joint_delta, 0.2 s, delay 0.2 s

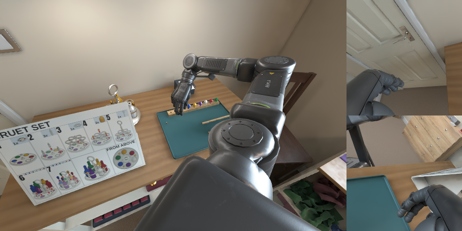R joints 74 94 -85 91 128 -86 -102, 282 -482 136, -4 1 -100, -8 100 2, 33, tips 15 23 124, 24 71 125, 7 71 125, -10 40 66, -22 40 59. L joints 97 29 -46 78 56 -108 33, 566 210 458, 0 0 -100, -100 0 0, 96, tips 15 12 123, 21 -106 124, 4 -106 125, -13 -107 122, -28 -104 102. Torso joints 313. Base. Head -54 46. Camera 52 -67 604, 39 -56 -73, -81 -59 2

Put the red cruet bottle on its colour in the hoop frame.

R522629443531504458461499t500500500i500499500r500500500l500500500 L503499500499500499499500 T499 B500500500
